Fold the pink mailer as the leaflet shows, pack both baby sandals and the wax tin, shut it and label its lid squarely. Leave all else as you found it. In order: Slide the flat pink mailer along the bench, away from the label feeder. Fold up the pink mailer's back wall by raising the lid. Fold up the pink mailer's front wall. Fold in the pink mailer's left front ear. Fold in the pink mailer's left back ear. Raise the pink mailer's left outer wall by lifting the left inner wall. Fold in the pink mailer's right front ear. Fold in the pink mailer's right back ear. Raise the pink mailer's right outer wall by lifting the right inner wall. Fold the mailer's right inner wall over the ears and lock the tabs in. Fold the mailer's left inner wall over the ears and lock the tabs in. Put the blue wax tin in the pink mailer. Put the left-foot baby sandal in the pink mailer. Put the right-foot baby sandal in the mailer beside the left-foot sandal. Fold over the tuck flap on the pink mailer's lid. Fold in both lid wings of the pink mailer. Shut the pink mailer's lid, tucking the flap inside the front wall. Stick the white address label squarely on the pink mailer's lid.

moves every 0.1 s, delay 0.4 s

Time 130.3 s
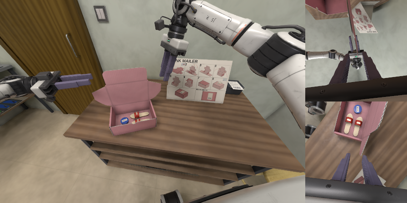C543 R514564365477597493469499595034e575522314 L434557347597500525475500597036e385539259 E486543

hold
R496514500500498500500 L509500505498500500500
R493527500499497500500 L518500509495501499500
R493531499 L523500510496501499500
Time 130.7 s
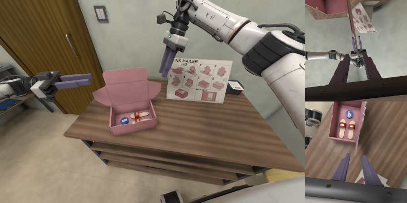C543 R513563368474596492475501597034e573522315 L434557347597500525475500597036e385539259 E486543

R493528498499499500500 L524500508
R493524498 L525500506e504496505
R494520498500499500494 L523500506500500500500e505495506
R497512499 L520500505
